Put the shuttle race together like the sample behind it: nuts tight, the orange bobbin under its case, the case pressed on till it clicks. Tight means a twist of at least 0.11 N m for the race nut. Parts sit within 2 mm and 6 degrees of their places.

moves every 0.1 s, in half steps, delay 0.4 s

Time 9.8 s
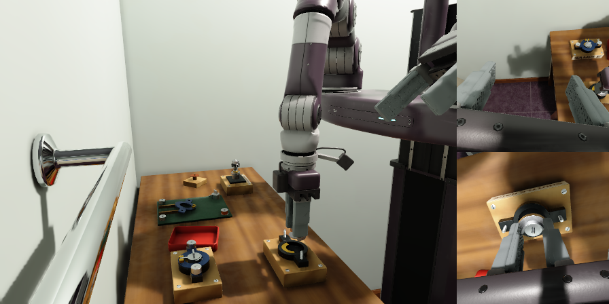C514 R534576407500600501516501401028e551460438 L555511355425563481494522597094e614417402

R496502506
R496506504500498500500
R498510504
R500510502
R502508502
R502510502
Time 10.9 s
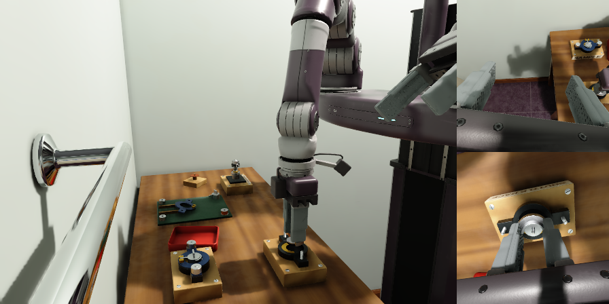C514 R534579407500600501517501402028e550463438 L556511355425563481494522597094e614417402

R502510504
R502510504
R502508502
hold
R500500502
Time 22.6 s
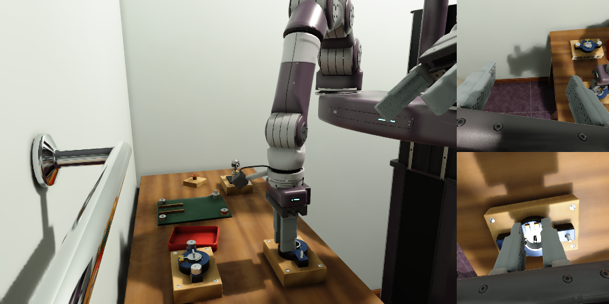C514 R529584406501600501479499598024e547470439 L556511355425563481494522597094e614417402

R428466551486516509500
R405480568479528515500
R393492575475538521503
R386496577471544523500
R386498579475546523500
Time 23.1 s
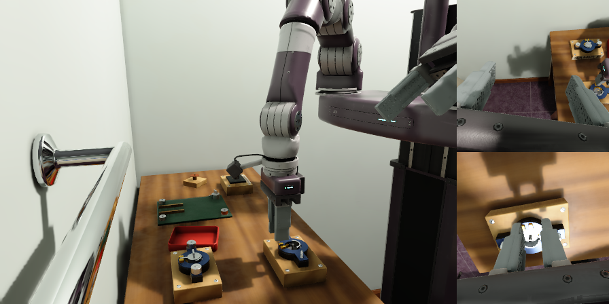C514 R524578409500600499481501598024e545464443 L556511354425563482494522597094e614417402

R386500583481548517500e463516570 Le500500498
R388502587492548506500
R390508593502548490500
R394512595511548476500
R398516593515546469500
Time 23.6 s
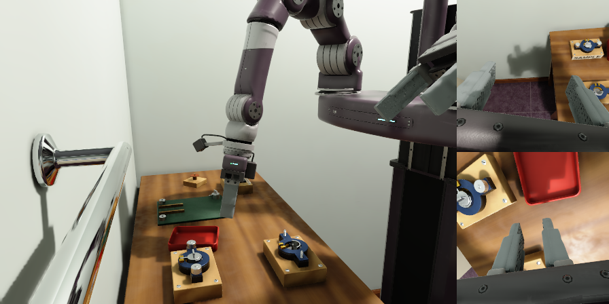C514 R498576428479596481512522597027e532459459 L555511355425563482494522597094e614417402

R410520586516540467503
R425528575513530471500
R446532554511518480500
R471534529506508490500
R492524510
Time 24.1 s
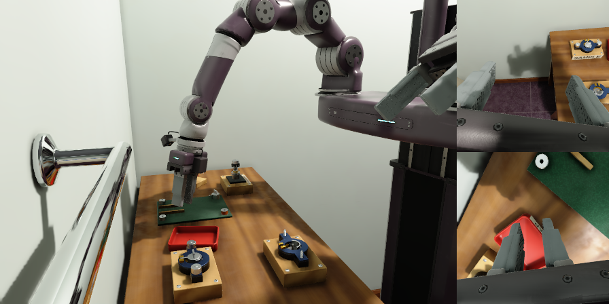C514 R470578450485598492553515583027e518468473 L555511355425563481494522597094e614417401

hold
hold
hold
R500500502
hold
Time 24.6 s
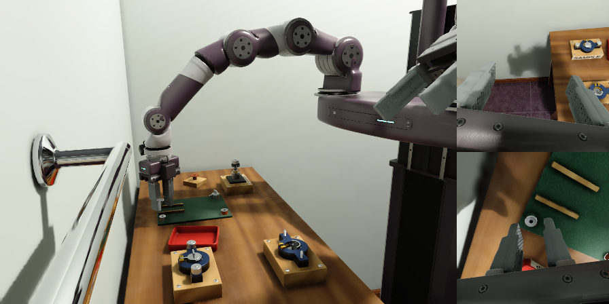C514 R458586462501600500566499575030e509486479 L555511355425563481494522597094e614417402

hold
R502504500
R500510498
R500522498
R500530500
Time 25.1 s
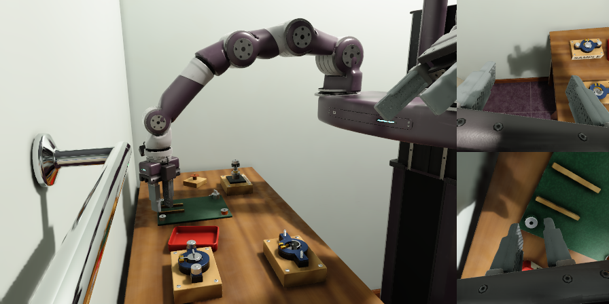C514 R457586462500600500566500575030e509487479 L555511355425563481494522597094e614417402

R502526500
R500516500
R502508502
hold
hold
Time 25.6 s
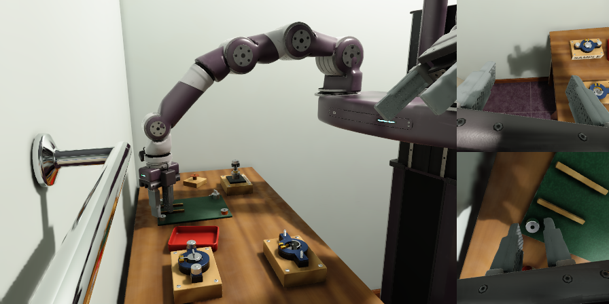C514 R457591461500600500566499575030e509491478 L555511355425563481494522597094e614417402

R502498500500500500481
hold
hold
hold
hold
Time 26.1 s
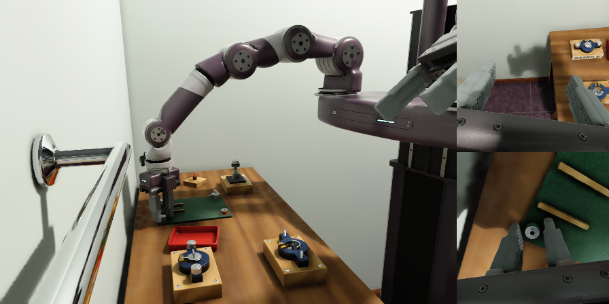C514 R457594461500600500566500575030e509493478 L556511355425563481494522597094e614417402

R502498502500500500490
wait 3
R502484500
R506468496500498502500
R521448481498496506500
R540440464496490510500
R563446441491474520500
R584462424489460530500
R596474414489448532500
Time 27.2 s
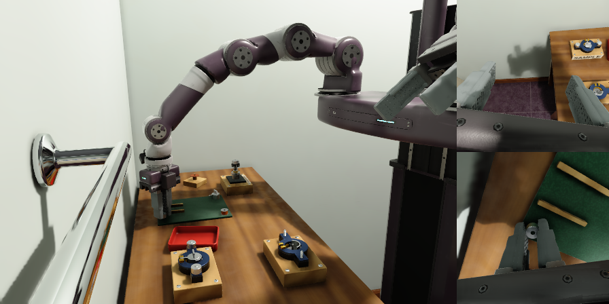C514 R457591461499600500566500575016e509490478 L555511355425563481494522597094e614417402

R600480410489438530500
R602484410493436524500
R602486412497436516500
R606490413508436504500e558486453 Le500500498
R612494413516436495500e556494446
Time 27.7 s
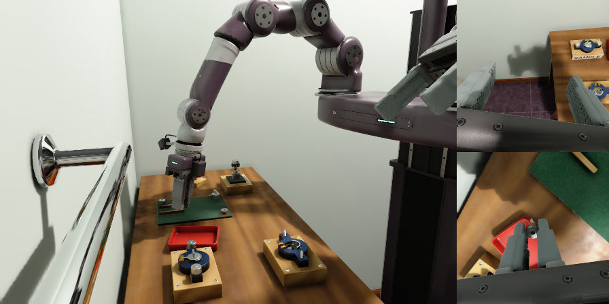C514 R474579445480598491542517589016e521467470 L556511355425563481494522597094e614417402

R616494413523436489500e553498440
R616494417527436485500e553504438
R612492421527438483500e553512438
R610492423525442483500e553520440
R597496430521456487500e548526446
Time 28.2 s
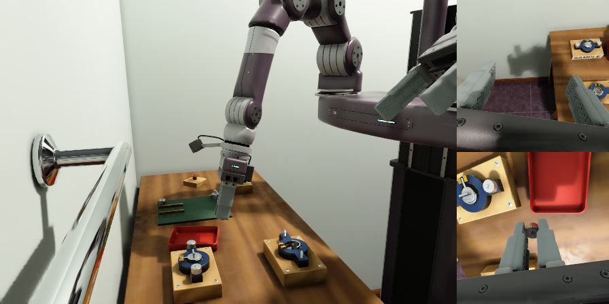C514 R500576423479596480485517597016e536461458 L555511355425563481494522597094e614416401

R583504444514472491500e542532456
R556512462508486494500
R529518481502494498500
R510512492
hold
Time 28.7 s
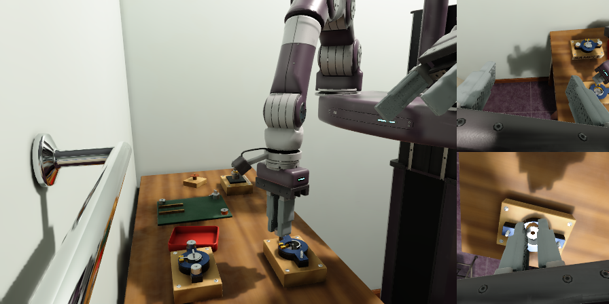C514 R528575402498600497439501580016e550465442 L556511354425563481494522597094e614416401

hold
hold
R500500502
R500502504
R498506506
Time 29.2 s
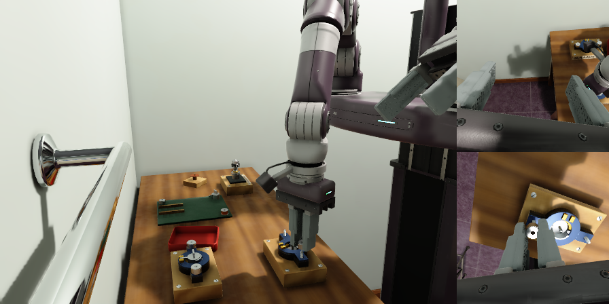C514 R535578396500600500434500575016e554470438 L555511355425563481494522597094e614417402

R500508506
R500510504
R502510502
R500510502
R500510502
R500508502
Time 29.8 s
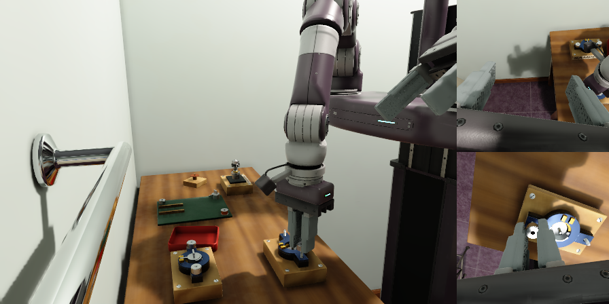C514 R535580396500600500434500575016e554471438 L556511355425563481494522597094e614417402

R502504502
hold
hold
hold
R500502502500548500500
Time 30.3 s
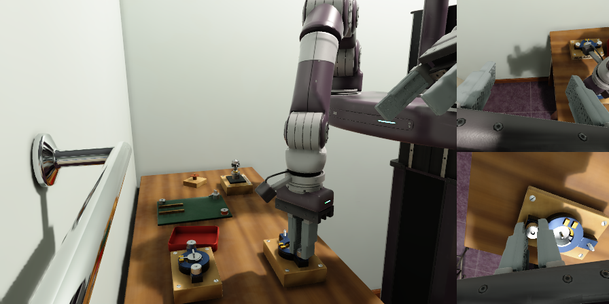C514 R535583396500600500434500575016e553473437 L556511355425563481494522597094e614417402

R500502502498596500500
R500502502498618500500
R500502504498620500500
R500502504498622500500
R500502504500620500500
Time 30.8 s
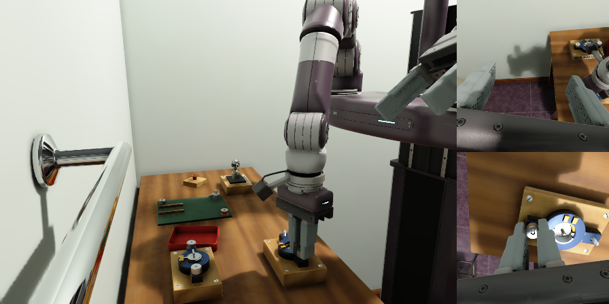C514 R535583396500600500452500588016e553473437 L556511355425563481494522597094e614417402

R500500504500620500500
R500500504498620500500
R500500504498620500500
R500500504500620500500
R500500504500620500500
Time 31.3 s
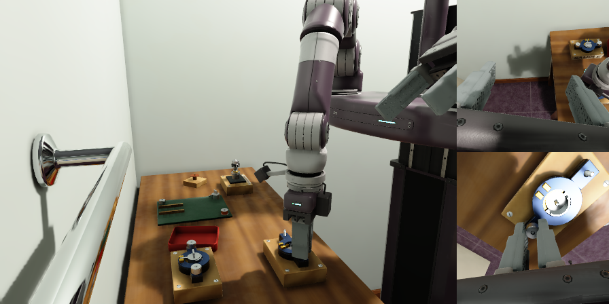C514 R535583396500600500554500584016e554473437 L556511355425563481494522597094e614417402

R500500504500618500500
R500500504500618500500
R500500504498620500500
R502500504498620500500
R502500504500620500500
